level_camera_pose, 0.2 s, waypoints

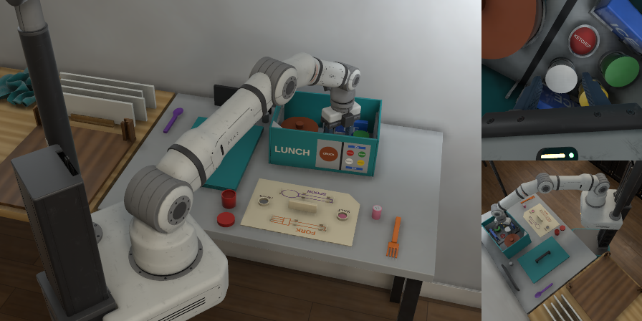R 284 1115 1518, 0 100 0, 89 0 46, 60. Base. Camera 1177, -1 62 79, 100 1 0
R571779630500600500589500546060 B500500500

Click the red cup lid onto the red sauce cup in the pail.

R571765629500600500588500547060
